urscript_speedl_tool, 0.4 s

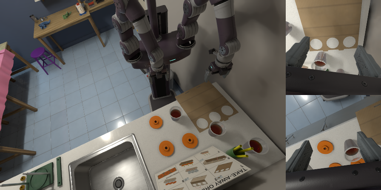R -24 718 523, 0 100 0, 99 0 16, 94. L 303 694 480, 0 100 0, 99 0 16, 94. Base. Camera 998, -16 85 50, 98 18 0

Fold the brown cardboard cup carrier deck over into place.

speedl(in_tool([0.001, 0.000, 0.000, 0.00, 0.00, 0.00]), a=5) # right
rq_move(0) # right
speedl(in_tool([0.001, 0.000, 0.000, 0.00, 0.00, 0.00]), a=5) # left
rq_move(0) # left
set_base([-0.044, 0.013, -0.129])
